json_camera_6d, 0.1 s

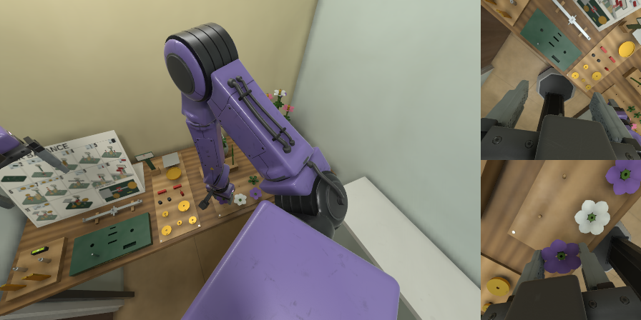R -70 158 720, 3 55 84, 93 30 -23, 53. L -443 50 374, 0 61 79, 57 -65 50, 94. Base. Head -55 52. Camera 731, 0 -61 -79
{"right": {"position": [-0.070, 0.158, 0.720], "rotation": [0.375, -0.781, 0.500, 0.927, 0.299, -0.228], "gripper": 0.053}, "left": {"position": [-0.443, 0.050, 0.374], "rotation": [-0.818, -0.454, 0.353, 0.575, -0.646, 0.502], "gripper": 0.094}, "base": [0.000, 0.000, 0.000], "head": [-0.958, 0.911]}

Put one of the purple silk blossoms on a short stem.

{"right": {"position": [-0.071, 0.099, 0.715], "rotation": [0.376, -0.781, 0.498, 0.926, 0.298, -0.230], "gripper": 0.047}, "left": {"position": [-0.443, 0.050, 0.374], "rotation": [-0.818, -0.454, 0.352, 0.575, -0.647, 0.501], "gripper": 0.094}, "base": [0.000, 0.000, 0.000], "head": [-0.956, 0.911]}
